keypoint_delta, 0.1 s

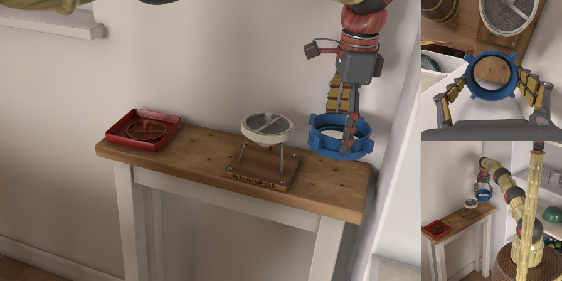R 269 418 755, 0 100 0, 10 0 99, 114. Camera 538, 1 50 86, 100 -3 0

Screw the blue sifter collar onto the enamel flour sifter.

R487464505550500520448500481
